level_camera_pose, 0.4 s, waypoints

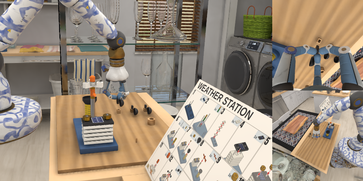R -65 378 1220, 3 99 10, 97 -5 22, 8, tips 0 -12 130, 11 6 131, -10 5 130. Base. Camera 1336, 1 27 96, 100 -3 0
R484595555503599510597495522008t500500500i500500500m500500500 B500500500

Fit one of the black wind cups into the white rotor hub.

R478568529501600507577495564000t500504498i493496495m507497496
